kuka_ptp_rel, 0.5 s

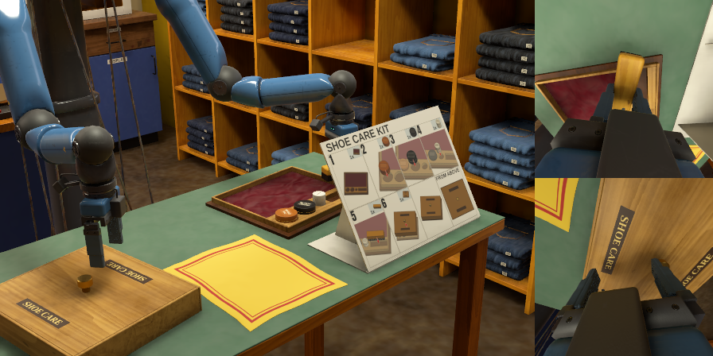R joints 3 17 88 0 -105 -45, 539 -240 113, 0 0 -100, 66 -75 0, 94. L joints 35 21 77 0 -98 40, 475 497 86, 0 0 -100, 97 -26 0, 35. Torso joints 782. Base. Camera 1750 -800 767, -72 59 -37, 64 77 -3

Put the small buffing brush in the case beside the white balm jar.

L: PTP_REL {A1 -5.44, A2 0.90, A3 -3.03, A4 -0.23, A5 2.38, A6 22.38}
L: GRIP(0.2)
